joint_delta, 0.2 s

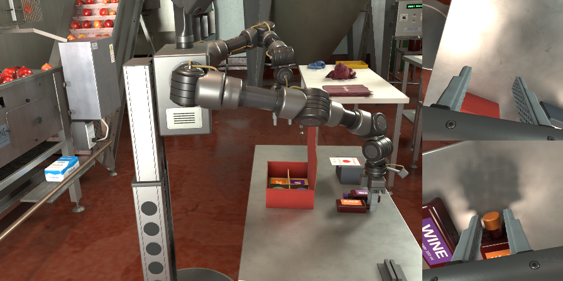R joints 80 3 -125 30 -61 25 -45, 671 -224 22, 1 0 -100, -16 -99 -1, 30. L joints 107 35 -115 124 -70 4 90, 441 235 191, 0 -1 -100, 100 5 0, 55. Torso joints 804. Base. Camera 148 -1401 705, -1 94 -34, 100 0 -4

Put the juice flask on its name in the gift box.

R499498497496501503499470 B500500500
